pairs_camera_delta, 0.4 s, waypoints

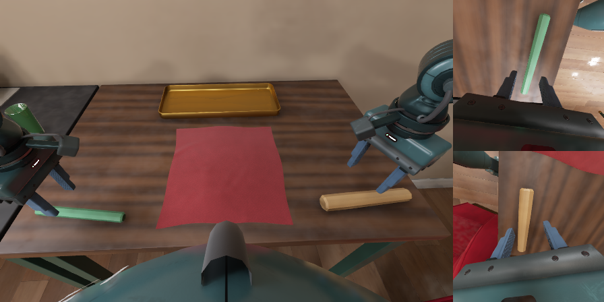R 274 43 418, 0 67 74, -44 -66 60, 59. L -325 90 419, -1 68 74, -8 73 -68, 46. Base. Head 0 48. Camera 435, 0 -67 -74

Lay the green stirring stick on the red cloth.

R: position x=+26 y=+25 z=+18 rotation rx=+0.0 ry=+10.6 rz=+11.9 | L: position x=+0 y=+2 z=+3 | base forward=+0 left=+0 turn_left=+0.0
